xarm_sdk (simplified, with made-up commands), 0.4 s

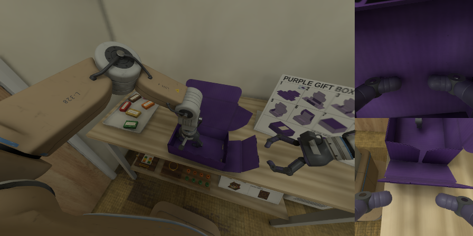R 406 -207 124, 6 68 -73, 100 0 8, 49, tips 0 -33 131, 0 33 132. L 435 80 0, 18 -2 -98, 10 99 0, 28, tips 0 24 128, 0 -21 128. Base. Head 19 45. Camera 104 25 519, 67 24 -71, 33 -94 0
right.set_servo_cartesian([405.9, -207.3, 123.7, 174.0, -43.0, 94.0])
right.set_gripper_position(332)
right.move_thumb(0.0, -33.2, 131.0)
right.move_index(0.0, 32.7, 131.7)
left.set_servo_cartesian([435.5, 79.6, -0.3, 179.8, 10.4, 174.1])
left.set_gripper_position(192)
left.move_thumb(0.0, 23.8, 128.1)
left.move_index(0.0, -21.3, 128.4)
base.move(0.0, 0.0, 0.0)
head.move(19.4, 45.0)

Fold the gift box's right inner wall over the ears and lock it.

right.set_servo_cartesian([406.8, -207.0, 123.4, 174.1, -43.0, 94.0])
right.set_gripper_position(333)
right.move_thumb(0.0, -33.2, 131.2)
right.move_index(0.0, 32.9, 131.6)
left.set_servo_cartesian([434.8, 80.8, -7.2, 180.1, 10.3, 174.2])
left.set_gripper_position(86)
left.move_thumb(0.0, 18.7, 127.2)
left.move_index(0.0, -12.7, 126.6)
base.move(0.0, 0.1, 0.0)
head.move(19.2, 45.0)
